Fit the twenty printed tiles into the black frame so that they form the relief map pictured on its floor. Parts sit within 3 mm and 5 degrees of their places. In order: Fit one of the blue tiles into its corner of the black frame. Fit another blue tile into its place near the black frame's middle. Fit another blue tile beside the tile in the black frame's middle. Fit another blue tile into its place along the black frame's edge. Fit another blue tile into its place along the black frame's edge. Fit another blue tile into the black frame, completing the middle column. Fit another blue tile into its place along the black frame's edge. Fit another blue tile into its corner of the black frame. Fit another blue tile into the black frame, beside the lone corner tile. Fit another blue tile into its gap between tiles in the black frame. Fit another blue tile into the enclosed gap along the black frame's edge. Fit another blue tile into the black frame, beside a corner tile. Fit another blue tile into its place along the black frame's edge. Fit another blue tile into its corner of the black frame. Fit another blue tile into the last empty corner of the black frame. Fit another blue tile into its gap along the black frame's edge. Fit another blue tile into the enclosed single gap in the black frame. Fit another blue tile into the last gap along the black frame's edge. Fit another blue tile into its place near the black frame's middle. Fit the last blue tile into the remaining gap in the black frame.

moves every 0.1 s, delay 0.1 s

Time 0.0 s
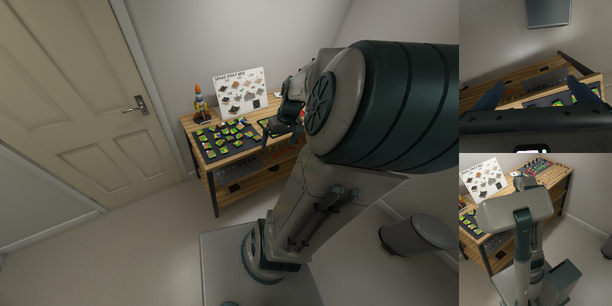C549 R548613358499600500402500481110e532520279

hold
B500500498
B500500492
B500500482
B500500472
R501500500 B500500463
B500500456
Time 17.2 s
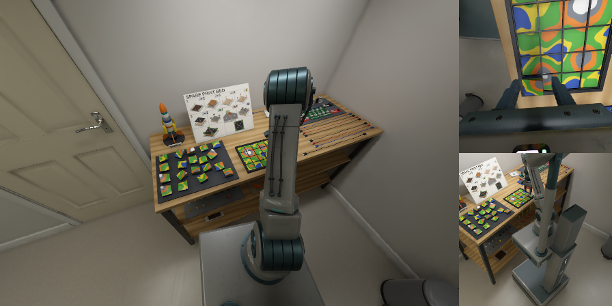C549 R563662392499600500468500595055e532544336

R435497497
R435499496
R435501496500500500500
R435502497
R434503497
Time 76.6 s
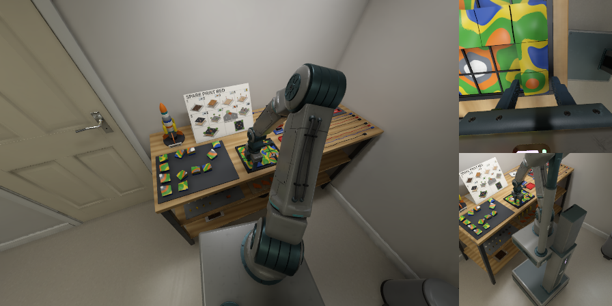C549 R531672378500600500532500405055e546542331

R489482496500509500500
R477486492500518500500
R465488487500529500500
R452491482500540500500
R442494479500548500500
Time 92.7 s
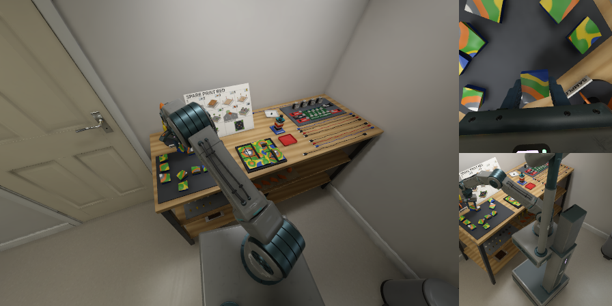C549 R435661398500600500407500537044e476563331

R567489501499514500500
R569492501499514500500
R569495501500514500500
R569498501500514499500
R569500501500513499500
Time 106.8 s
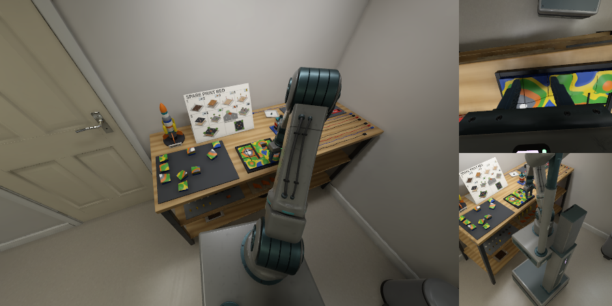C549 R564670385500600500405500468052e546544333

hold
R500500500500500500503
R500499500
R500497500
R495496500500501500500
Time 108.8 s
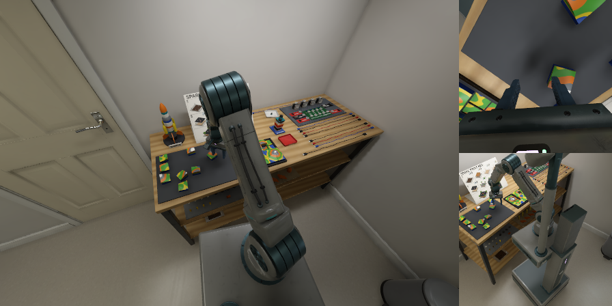C549 R485665388501600500409500541055e495546327

R432502502500518500500
R433502502501518500500
R433503502501518500500
R433504503501518501500
R432505502500519501500
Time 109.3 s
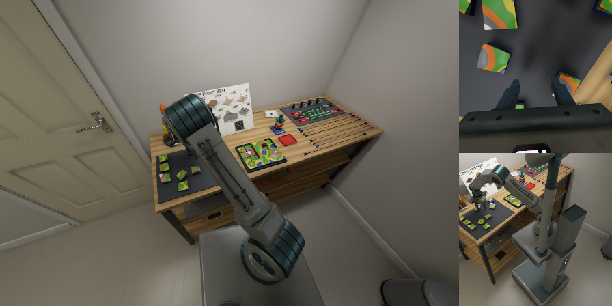C549 R449666390500600500428500570055e475558324

R433505502500519500500
R439505502501517500500
R448504502501514501500
R462503501500510501500
R476503501500506501500
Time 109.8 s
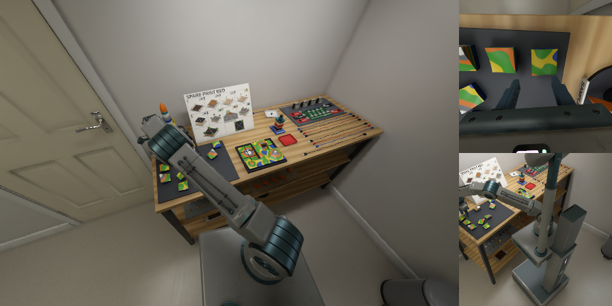C549 R411668391501600500457501590055e460579325

R489502501501503501500
R497500501
hold
R500499500500500500500
R500500500
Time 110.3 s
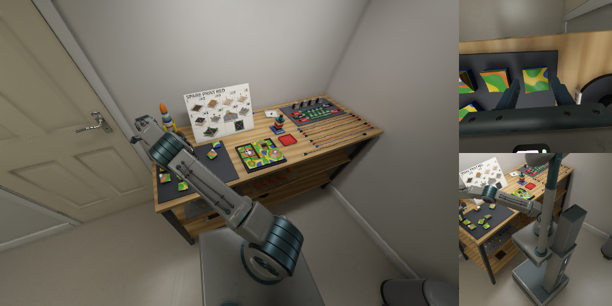C549 R404669391500600500463500593055e457586326

hold
hold
R501501500
R500504500
R500505500
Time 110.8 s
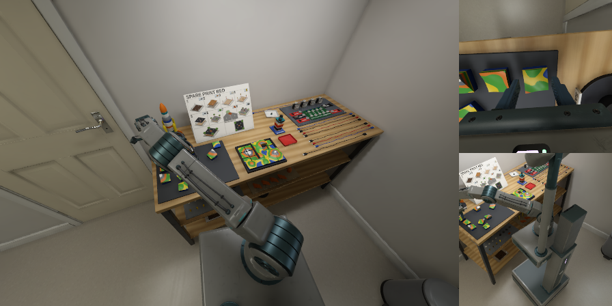C549 R404670391500600500463500593055e457586326

R500506501
R500506500
R500506500500499500500
R500506500
R500505500
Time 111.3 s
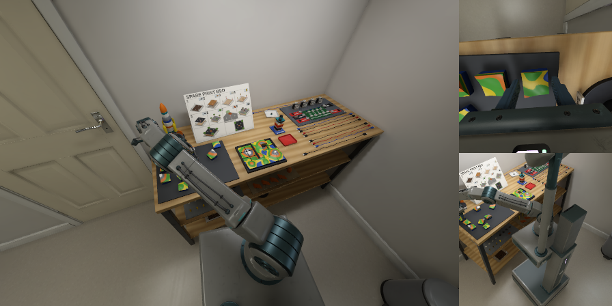C549 R404673392500600500462500593055e457588326

R500504500
hold
hold
hold
R500500500500500500460
R500500500500500500460
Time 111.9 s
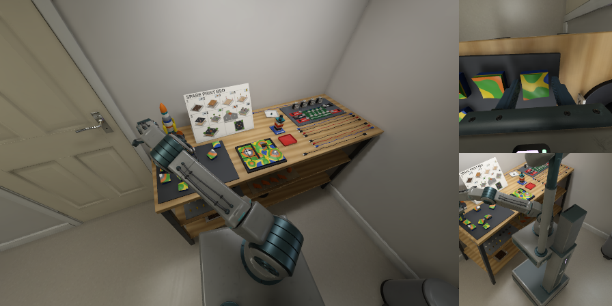C549 R404674392500600500462500593055e457589327

R501500500500500500460
R501500500500500500490
R500499500500500500490
R500495500500500500490
R503491500500499500500
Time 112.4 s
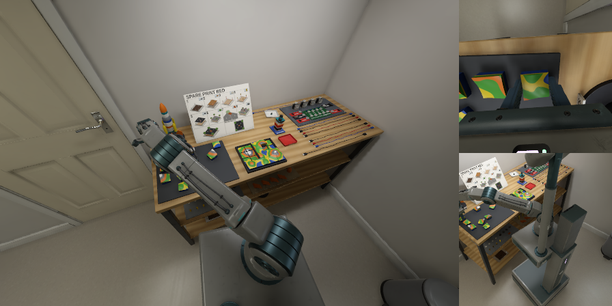C549 R404674392500600500462500593044e457589327

R508488500500497500500
R517487500500494500500
R531486500499490500500
R544486501499485500500
R556487501500481500500
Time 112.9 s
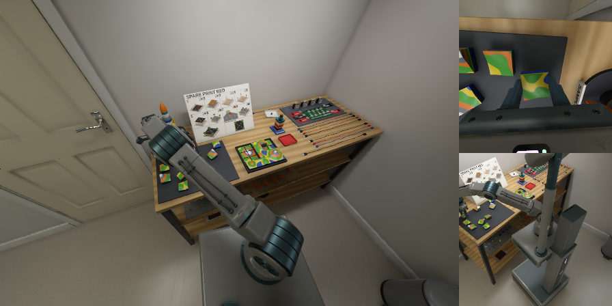C549 R412668391500600500454500589044e460578325

R563488501500479499500
R565490500499478499500
R565492500499477499500e532468501
R565494500499477500500e533472502
R565496500499478500500
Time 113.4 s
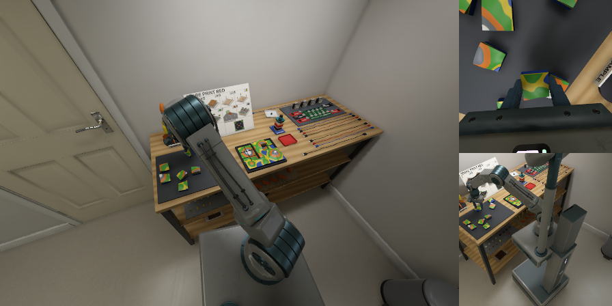C549 R448662391500600500420500560044e476557325

R565499500500478500500
R564501500500477499500
R564503500499477499500
R564505501499478500500
R565506501499478500500
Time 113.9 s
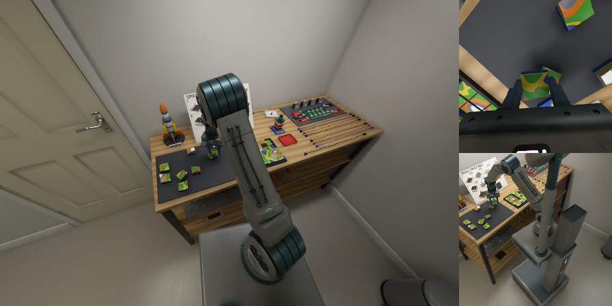C549 R483663391500600500403500522044e496546328

R565507500500477500500
R564509500500477500500
R561510500500479500500
R554510500500482499500
R542511500500485499500
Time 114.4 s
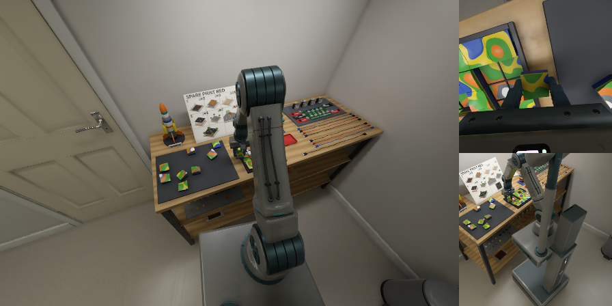C549 R517668391500600500402500482044e517543333

R527512500500490500500
R516511500500495500500
R507506500
R501501500500499500500
hold
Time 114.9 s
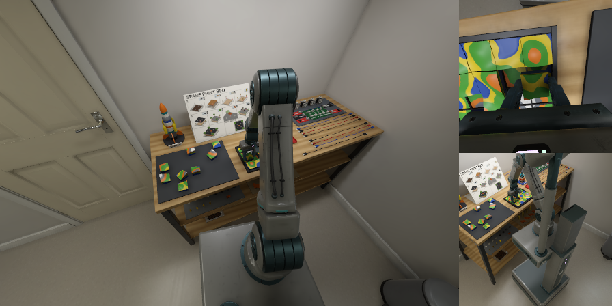C549 R528672391500600500405500469044e526545336

hold
R500500499
R499500497
R498500495
R497500495500499501500
R497501495
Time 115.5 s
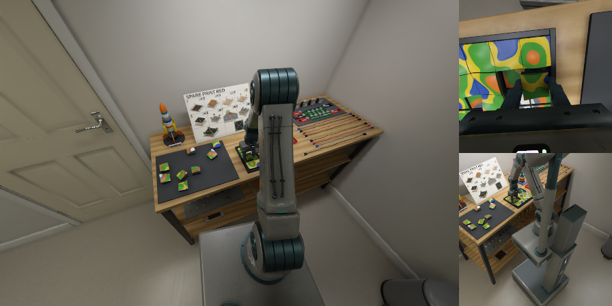C549 R528672390500600500405500469044e525545336

R499502495
R499503497
R500504499
R500505500
hold
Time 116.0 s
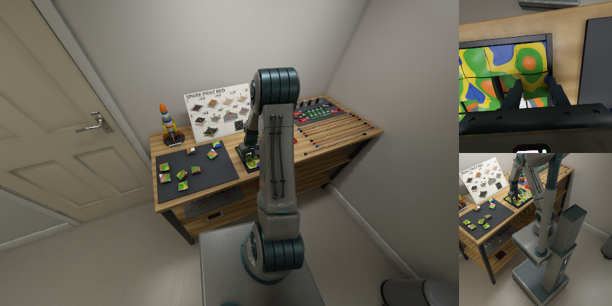C549 R527673388499600500405500468044e526545336

hold
hold
R500500500500500500511
hold
hold
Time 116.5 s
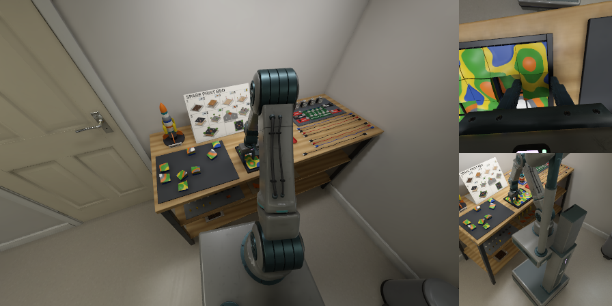C549 R527674388500600500405500468055e526545336

hold
R500496500
R500488500
R498482500500499500500
R493482501500498500500
R483486503500496500500
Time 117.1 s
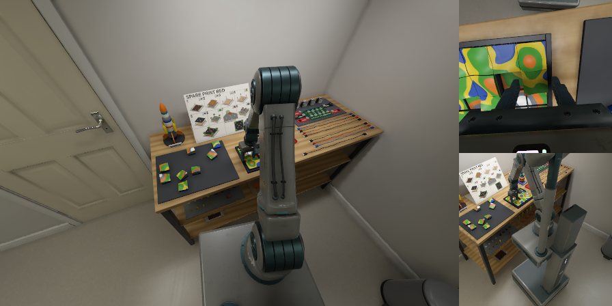C549 R526670388499600500405500468055e526543334

R469491505500492500500
R457494506500489500500
R446497508500486500500
R439499509500485500500
R437501509500484500500
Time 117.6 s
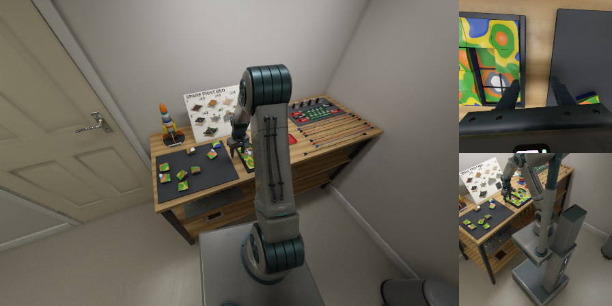C549 R508665391500600500412500452055e518542332

R440502508500485500500
R448503507500487500500
R459502506500489500500
R474502504500493500500
R486501502500496500500
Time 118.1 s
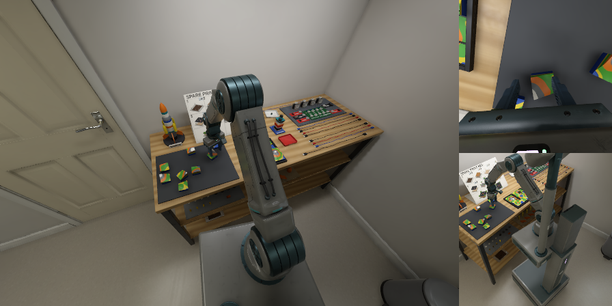C549 R479666395500600500427500431055e505549336

R494500500
R498500500
hold
hold
R501501500
R501503500
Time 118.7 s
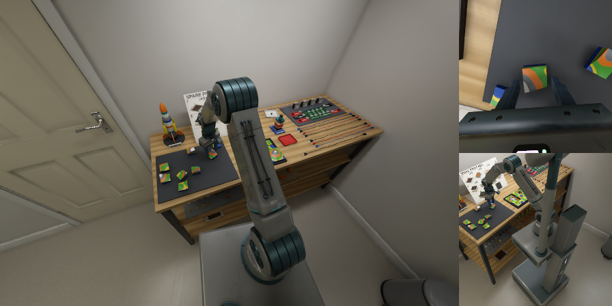C549 R475666396500600500430500429055e503551337

R501505500
R500506500
R500506500
R500505500
R500505500
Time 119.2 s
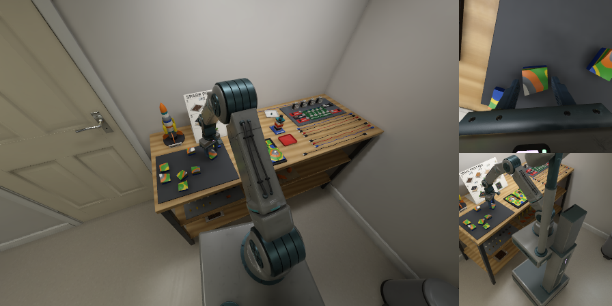C549 R475669396500600500430500429055e503552338

R500506500
R500506500
R500505500500501500500
R501505499
R500506499
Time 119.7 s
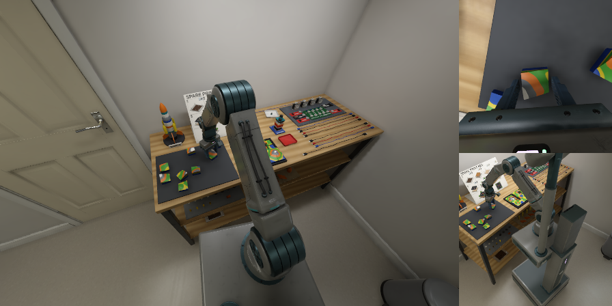C549 R475672396500600500429500429055e502553339

R500506500
hold
hold
hold
hold
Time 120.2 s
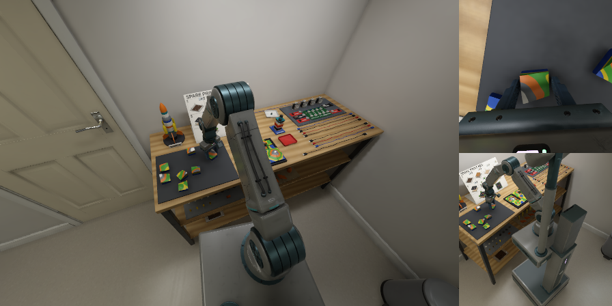C549 R475674396500600499429500429055e502554340

R500500500500500500460
R500500500500500500460
R500500500500500500460
R500500500500500500490
R500499500500500500490
R500496500500500500490
R502492500
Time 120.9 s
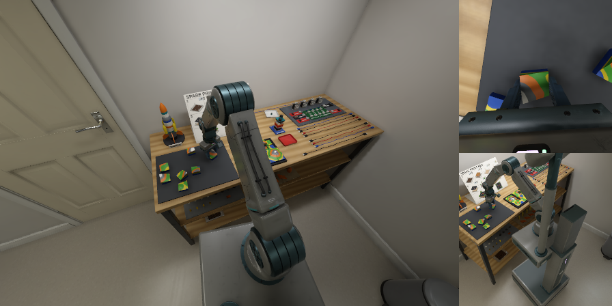C549 R475674396500600500429500429045e502554340

R506489500500502500500
R514488501500504500500
R526488503500507500500
R537488504500510500500
R548491505500513500500
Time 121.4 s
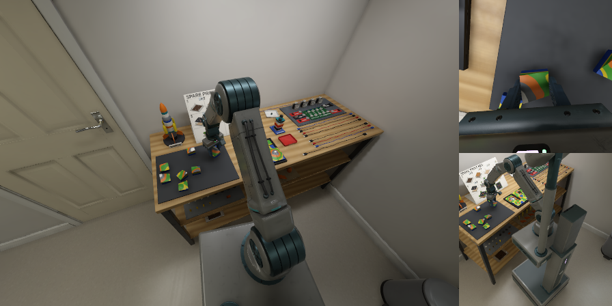C549 R481668397500600500425500434045e506550337

R554495506500515500500
R557500507499515500500
R556504507499515500500
R550508505500513500500
R540511504500511499500
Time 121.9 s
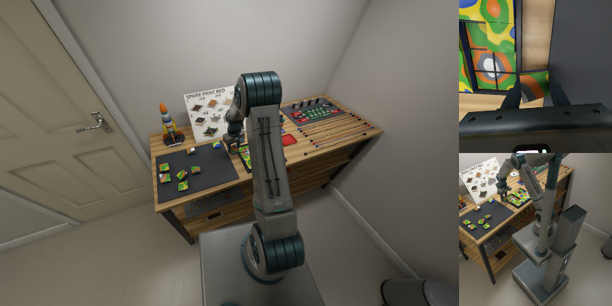C549 R509667400500600499410499456045e518548338

R527510503500508499500
R516507502500504500500
R507504500
R502501500
hold
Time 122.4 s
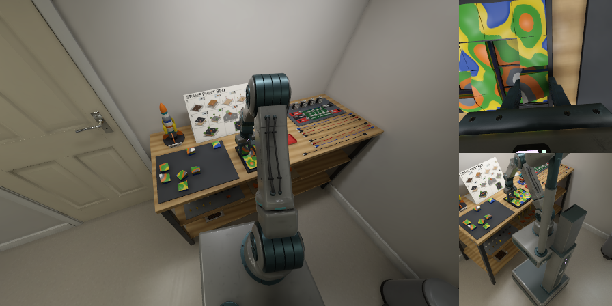C549 R523671401500600499406499467045e524550341

hold
hold
R500501498500501500500
R501503496
R502503495
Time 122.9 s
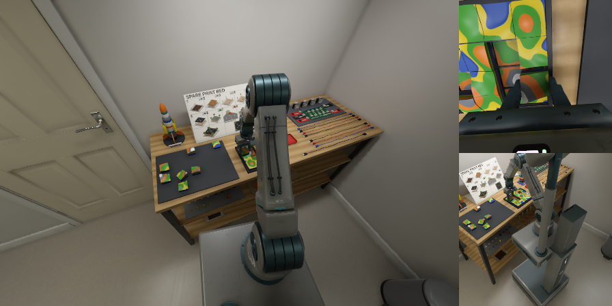C549 R523672401500600499405500468045e524550341

R501504497
R500505499
R500505500
R500503500
hold
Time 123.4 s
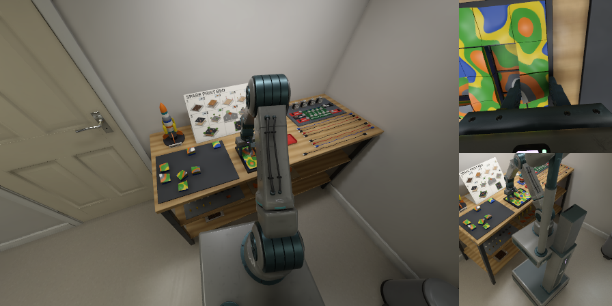C549 R523674400500600499405500468045e524550341

hold
R500500500500500500511
hold
hold
hold
R500498500
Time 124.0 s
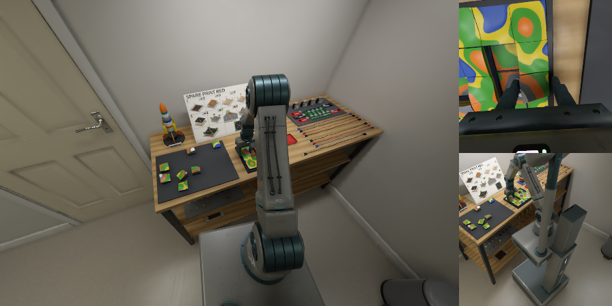C549 R523674400500600499405500468056e524550341

R500492500
R500486500
R500482500
R499481500
R494483498500499500500
